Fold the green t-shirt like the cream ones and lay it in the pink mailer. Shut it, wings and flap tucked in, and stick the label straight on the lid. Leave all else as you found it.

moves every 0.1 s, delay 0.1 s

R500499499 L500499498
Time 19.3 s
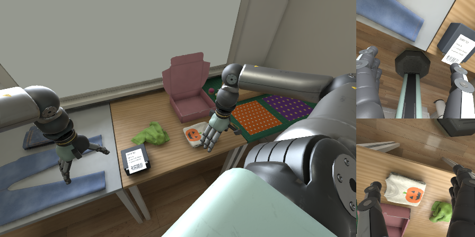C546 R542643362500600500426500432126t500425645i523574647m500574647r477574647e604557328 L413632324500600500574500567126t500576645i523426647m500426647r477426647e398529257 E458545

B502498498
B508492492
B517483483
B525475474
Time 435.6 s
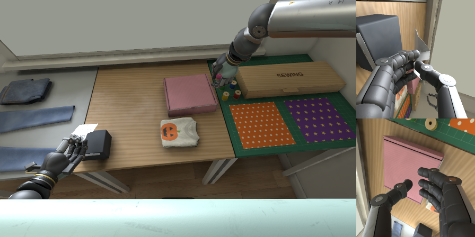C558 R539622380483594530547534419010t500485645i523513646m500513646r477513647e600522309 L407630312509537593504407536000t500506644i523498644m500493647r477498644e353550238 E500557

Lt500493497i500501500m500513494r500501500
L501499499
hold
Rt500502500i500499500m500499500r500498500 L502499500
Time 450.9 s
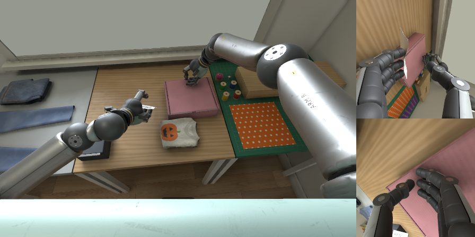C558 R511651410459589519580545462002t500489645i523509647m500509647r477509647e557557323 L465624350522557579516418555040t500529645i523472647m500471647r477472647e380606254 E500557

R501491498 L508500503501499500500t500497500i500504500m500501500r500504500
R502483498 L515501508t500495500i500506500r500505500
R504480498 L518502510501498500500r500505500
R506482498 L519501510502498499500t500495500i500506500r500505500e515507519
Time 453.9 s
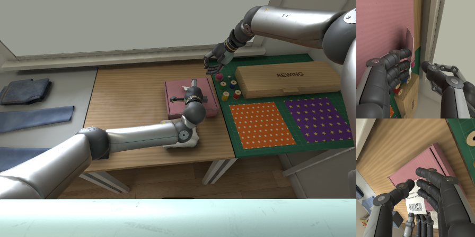C558 R534629407458589518582546465002t500489645i523509647m500509647r477510647e581538320 L515634380505544590503410544019t500519645i523482647m500482647r477482646e434607297 E500557

Lm500499500
hold
hold
hold
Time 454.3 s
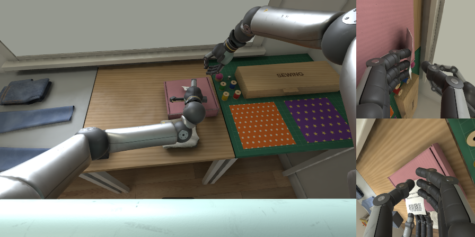C558 R534630407458589518582546465002t500489645i523509647m500509647r477510647e580538320 L514635380506544590503410544020t500519645i523482647m500482647r477482646e433607297 E500557

L499499499500499499500
L499501500501497497500
L499502501501497496500
L499502502501497496500m500501499
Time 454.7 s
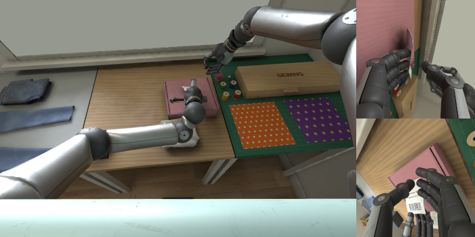C558 R534630407458589518582546465002t500489645i523509647m500509647r477510647e580538320 L514635380504543590499410543020t500519645i523482647m500481647r477482646e434607297 E500557

L498502503501496496500
L498503503501496496500
L499503502500497496500
L499502501500497496500
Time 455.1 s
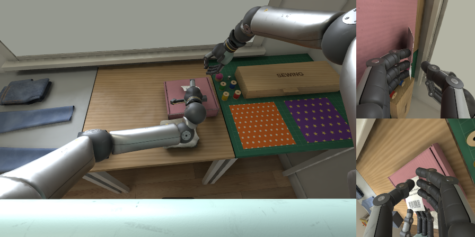C558 R534630407458589518582546465002t500489645i523509647m500509647r477510647e580538320 L514637382502542591492410542019t500519645i523482647m500483646r477482646e436608296 E500557

L499501501501497496500m500499501
L498501501501497497500
L498501500
hold
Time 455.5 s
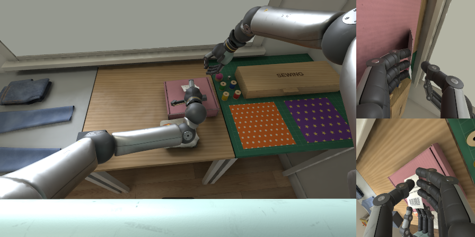C558 R534629407458589518582546465002t500489645i523509647m500509647r477510647e580538320 L513638383501541591486410541020t500519645i523482647m500482647r477482646e438609295 E500557

L500499499
hold
hold
L499499498499501500500m500501500
L499500498497501501500
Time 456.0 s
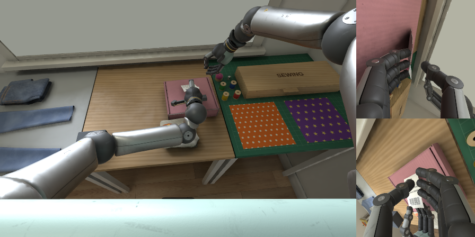C558 R534630407458589518582546465002t500489645i523509647m500509647r477510647e580538320 L514638383501541591486410541020t500519645i523482647m500481647r477482646e438609295 E500557

L499502498496501502500
L500502497496501502500
L500502497496502502500
L500503497495502502500
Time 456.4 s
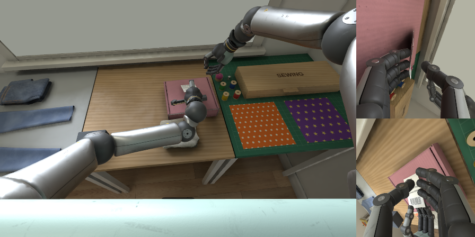C558 R534630407458589518582546465002t500489645i523509647m500509647r477510647e580538320 L514639383501546589488412546019t500519645i523482647m500482647r477482646e438610295 E500557

L499504497495502502500m500500499
L500503498495502502500
L500503498494502502500
L500503498494502502500
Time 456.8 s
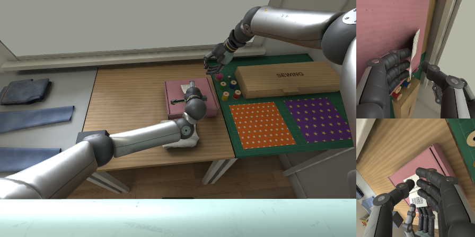C558 R534630407458589518582546465002t500489645i523509647m500509647r477510647e580538320 L514641382502553585493415553019t500519645i523482647m500483646r477482646e437611293 E500557

L500504498495502502500
L500504498495502502500m500499501
L500504498495502502500
L500503498495502502500
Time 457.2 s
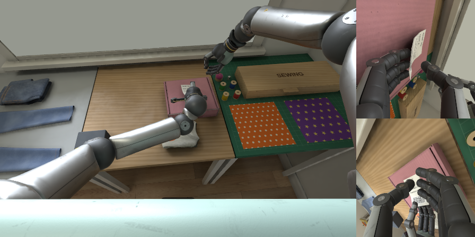C558 R534630407458589518582546465002t500489645i523509647m500509647r477510647e580538320 L514643382502560580497420560019t500519645i523482647m500482646r477482646e438613291 E500557

L500503498495502502500
L499503499496502502500
L499503499496501501500
L500502499497501501500
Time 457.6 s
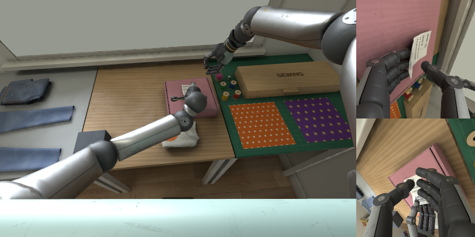C558 R534630407458589518582546465002t500489645i523509647m500509647r477510647e580538320 L515645381503566575501425566020t500519645i523482647m500481647r477482646e439614289 E500557

L500500499498501501500
L499499499
Lm500501500
hold
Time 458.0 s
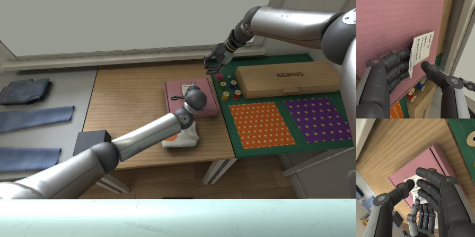C558 R534630407458589518582546465002t500489645i523509647m500509647r477510647e580538320 L515646381503568573503427568020t500519645i523482647m500481647r477482646e441615288 E500557

hold
L499498499500500499500
L499498499501499498500
L499498499501498498500
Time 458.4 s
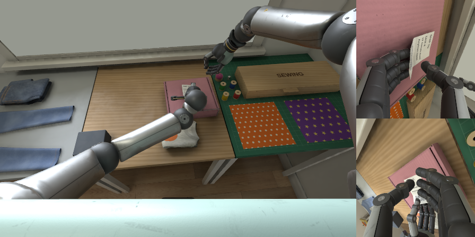C558 R534630407458589518582546465002t500489645i523509647m500509647r477510647e580538320 L515646381503568573503427568019t500519645i523482647m500482647r477482646e441615288 E500557

L499497499500498498500
L499498499500499497500
L499499498501499497500
L498499498501498497500m500500499
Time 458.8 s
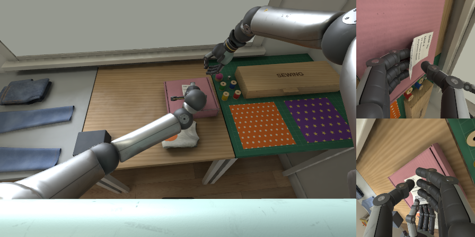C558 R534630407458589518582546465002t500489645i523509647m500509647r477510647e580538320 L515646381504568573498427568019t500519645i523482647m500482647r477482646e441615288 E500557

L498498499500498497500
L499500499500498497500m500499500
L499501499501498497500
L499501499
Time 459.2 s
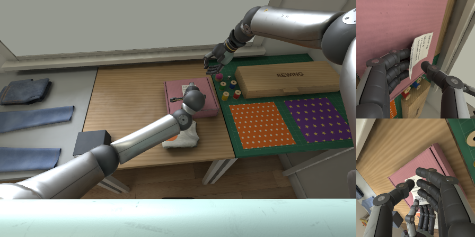C558 R534629407458589518582546465002t500489645i523509647m500509647r477510647e580538320 L514646381505567574493427567019t500519645i523482647m500482646r477482646e440616287 E500557

L499501499500499498500
L499500499
hold
hold
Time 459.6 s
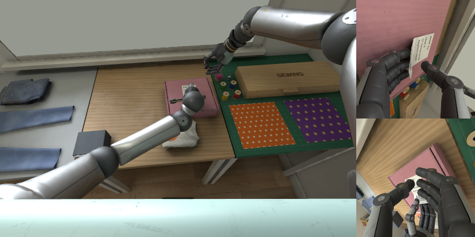C558 R534630407458589518582546465002t500489645i523509647m500509647r477510647e580538320 L514647381505567574490427567019t500519645i523482647m500482646r477482646e440617286 E500557

hold
L500499499
hold
L501499498500499500500
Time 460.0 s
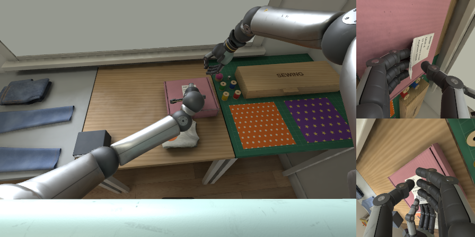C558 R534630407458589518582546465002t500489645i523509647m500509647r477510647e580538320 L514646381505567574490427567019t500519645i523482647m500482646r477482646e440617286 E500557

hold
L502499499
L501499499500499500500
L501498499
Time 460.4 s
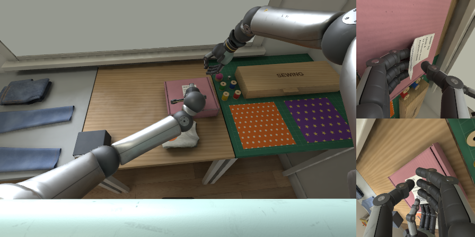C558 R534630407458589518582546465002t500489645i523509647m500509647r477510647e580538320 L515647381505567574490427567019t500519645i523482647m500482646r477482646e441616286 E500557

L501498499
hold
hold
hold
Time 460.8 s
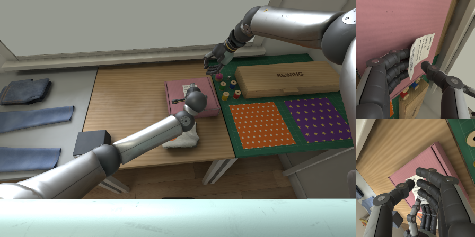C558 R534630407458589518582546465002t500489645i523509647m500509647r477510647e580538320 L516646381504567574489427567019t500519645i523482647m500482646r477482646e442616287 E500557

R498503498
R496508497
R496511497
R496512497
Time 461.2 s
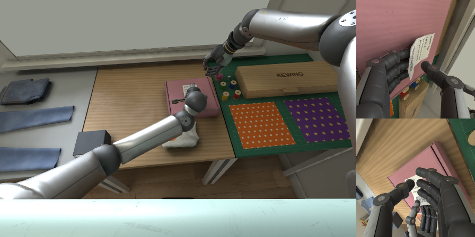C558 R533632407458589518582546465002t500489645i523509647m500509647r477510647e580539320 L516646381504567574489427567019t500519645i523482647m500482646r477482646e442616287 E500557

R496513497
R496514497
R497515497 Lm500500501
R498516497
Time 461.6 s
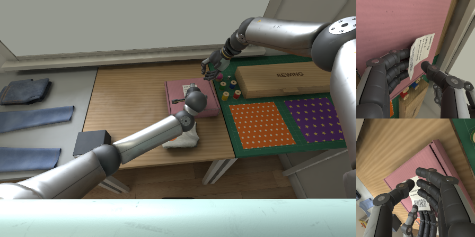C558 R532637406458589518582546465002t500489645i523509647m500509647r477510647e579543320 L516646381504567574489427567019t500519645i523482647m500482646r477482646e442616287 E500557

R498515498
R498515498
R499514498
R500513498 Lm500501499
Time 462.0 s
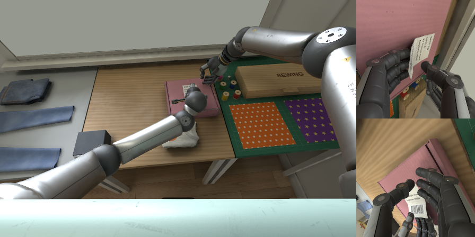C558 R531645406458589518582546465002t500489645i523509647m500509647r477510647e577548321 L516646381504567574489427567019t500519645i523482647m500482647r477482646e442616287 E500557

R499511499
R499509499
R499505498 L499496499
R500501498 L499494500m500499500
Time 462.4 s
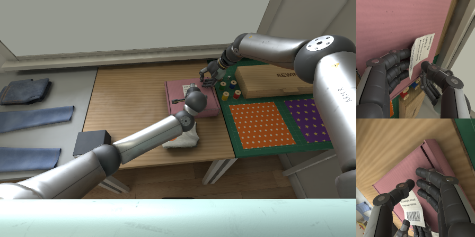C558 R531651406458589518582546465002t500489645i523509647m500509647r477510647e575552321 L516646381504567574489427567018t500519645i523482647m500483646r477482646e442616287 E500557

L499492501
L499491501
L499491501
L498491501
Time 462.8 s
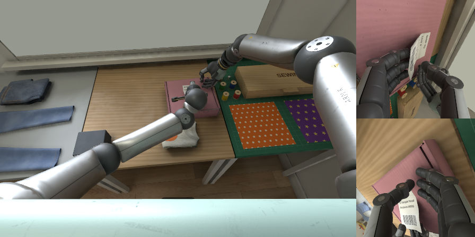C558 R531651406458589518582546465002t500489645i523509647m500509647r477510647e575552321 L516643382504567574489427567019t500519645i523482647m500482647r477482646e442615288 E500557

L498490501
L499489502
L499489502502500500500
L499489502503500500500
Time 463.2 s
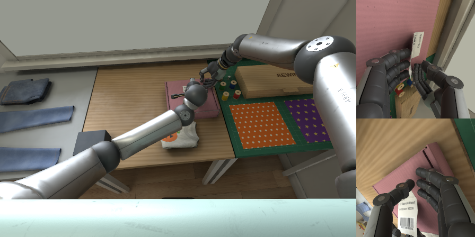C558 R531651406458589518582546465002t500489645i523509647m500509647r477510647e576552321 L515640383504567574489427567020t500519645i523482647m500482647r477482646e442614289 E500557

L498490503503500500500e502498503
L499490503503500501500e503498503
L499490502503500501500
L499491502503500500500m500501500
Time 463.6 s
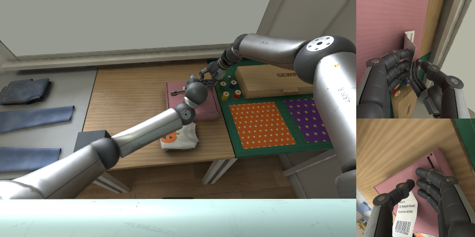C558 R531651406458589518582546465002t500489645i523509647m500509647r477510647e576552321 L515635385503564577490423564020t500519645i523482647m500481647r477482646e441613291 E500557

L499492503503499500500
L499493503503500500500
L499493503503500500500
L499494502502500500500
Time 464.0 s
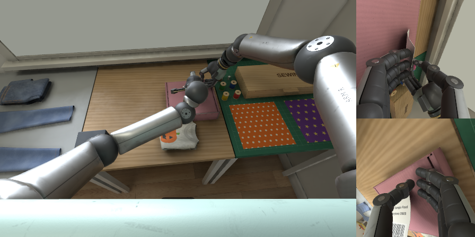C558 R531651406458589518582546465002t500489645i523509647m500509647r477510647e576552321 L515632386503560580490421560019t500519645i523482647m500482647r477482646e440611293 E500557

hold
L499498499501500500500
hold
hold
